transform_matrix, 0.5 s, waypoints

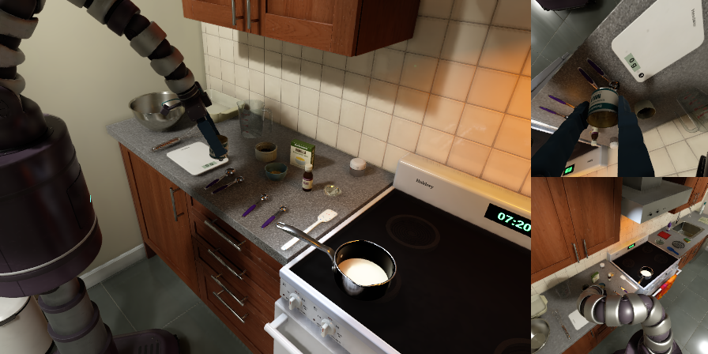R 498 272 126, 40 5 -92, -3 100 4, 59. Camera 430 -801 688, 17 82 -55, 98 -21 0
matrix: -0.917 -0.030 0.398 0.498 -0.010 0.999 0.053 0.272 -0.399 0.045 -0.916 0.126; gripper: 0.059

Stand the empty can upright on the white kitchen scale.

matrix: -0.844 -0.341 0.413 0.426 -0.305 0.940 0.152 0.384 -0.440 0.002 -0.898 0.099; gripper: 0.050
